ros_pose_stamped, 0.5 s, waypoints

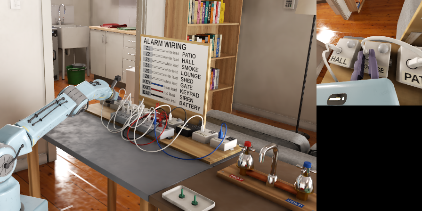R 950 -50 846, 89 -16 -42, -18 -98 1, 11. Base. Camera -759 -726 1344, 93 25 -28, 27 -96 4
pose: {position: {x: 0.9497, y: -0.0496, z: 0.8457}, orientation: {x: 0.839, y: -0.074, z: 0.537, w: 0.051}}
gripper: {position: 0.0109}
base: {forward: 0.0000, left: 0.0000, turn_left: 0.000}

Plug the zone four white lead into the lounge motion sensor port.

pose: {position: {x: 0.9505, y: -0.0489, z: 0.8468}, orientation: {x: 0.840, y: -0.074, z: 0.536, w: 0.051}}
gripper: {position: 0.0259}
